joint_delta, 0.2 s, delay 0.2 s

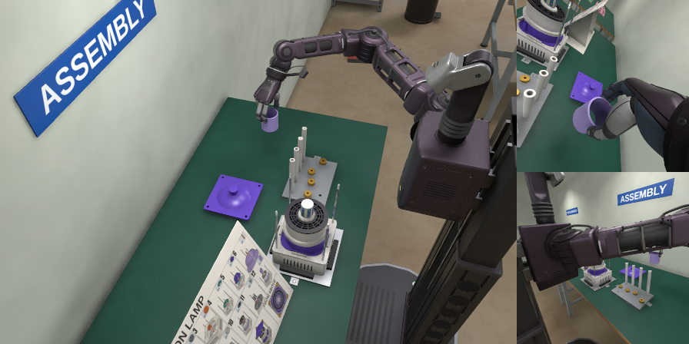R joints 104 50 -104 80 126 -62 -49, 549 -186 227, 0 0 -100, 33 94 0, 49, tips 13 8 105, 20 70 105, 5 70 105, -9 35 47, -18 35 43. Torso joints 648. Base. Camera 217 812 1124, 24 -62 -74, -95 -32 -3

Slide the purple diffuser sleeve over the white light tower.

R600495492652453533720485t501513499i499494499m500493499r500500500l500500500 T499 B500500500
